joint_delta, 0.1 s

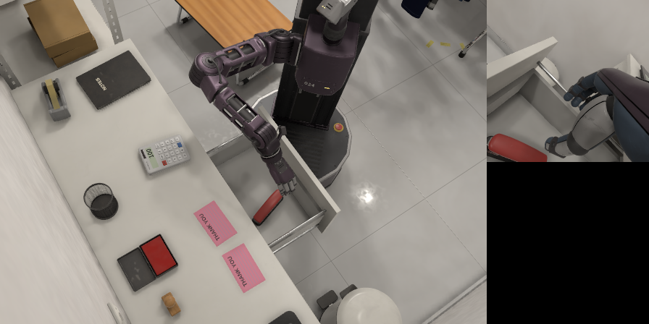R joints 115 44 -112 108 99 -41 10, 502 -56 810, 3 4 -100, 60 80 5, 52, tips 13 8 104, 18 73 105, 3 73 105, -11 73 102, -23 73 92. Torso joints 413. Camera 1111 -136 2203, -42 -4 -91, -21 98 6

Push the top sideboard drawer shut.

R561430493557490429661499t500500500i500498500m500500501r500500500
